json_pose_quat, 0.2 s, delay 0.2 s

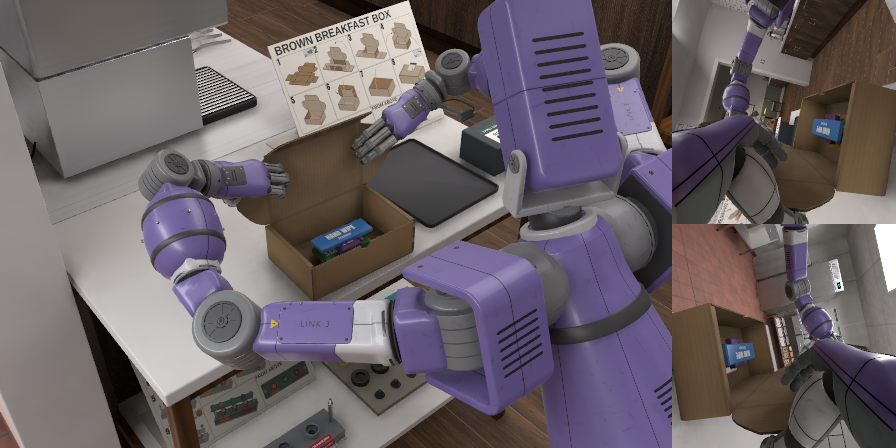R 600 -75 1017, 49 47 -73, -48 85 23, 64, tips 15 7 124, 21 86 125, 4 86 125, -12 87 121. L 602 185 1017, 48 -48 -73, 50 84 -22, 65, tips 15 -7 124, 21 -87 125, 4 -86 125, -12 -87 121. Base. Camera -370 709 1783, 65 -46 -60, -59 -81 -2
{"right": {"position": [0.600, -0.075, 1.017], "rotation": [0.311, -0.198, 0.910, 0.192], "gripper": 0.064, "thumb": [0.015, 0.007, 0.124], "index": [0.021, 0.086, 0.125], "middle": [0.004, 0.086, 0.125], "ring": [-0.012, 0.087, 0.121]}, "left": {"position": [0.602, 0.185, 1.017], "rotation": [0.308, 0.208, 0.908, -0.194], "gripper": 0.065, "thumb": [0.015, -0.007, 0.124], "index": [0.021, -0.087, 0.125], "middle": [0.004, -0.086, 0.125], "ring": [-0.012, -0.087, 0.121]}, "base": [0.000, 0.000, 0.000]}

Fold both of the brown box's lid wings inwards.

{"right": {"position": [0.590, -0.072, 1.025], "rotation": [0.284, -0.047, 0.929, 0.232], "thumb": [0.016, 0.007, 0.125], "index": [0.021, 0.087, 0.125], "ring": [-0.013, 0.087, 0.121]}, "left": {"position": [0.592, 0.182, 1.025], "rotation": [0.283, 0.057, 0.928, -0.234], "gripper": 0.063, "thumb": [0.014, -0.008, 0.125], "middle": [0.004, -0.087, 0.126]}}
